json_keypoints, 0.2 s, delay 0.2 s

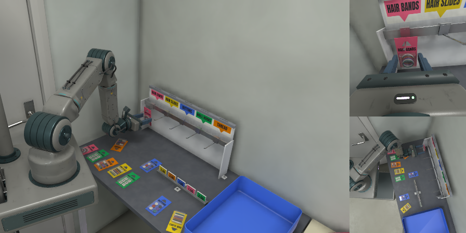R 571 357 123, 95 30 -11, 30 -95 -1, 55. Base. Camera -15 -847 906, 47 73 -50, 86 -50 8
{"arm": {"points": [457.2, 320.8, 135.9, 559.9, 392.2, 123.1, 582.2, 320.9, 122.6]}, "base": [0.0, 0.0, 0.000]}

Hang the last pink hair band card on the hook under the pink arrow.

{"arm": {"points": [451.4, 319.7, 136.3, 554.1, 391.1, 123.6, 576.4, 319.8, 123.0]}, "base": [-0.1, 0.0, 0.000]}
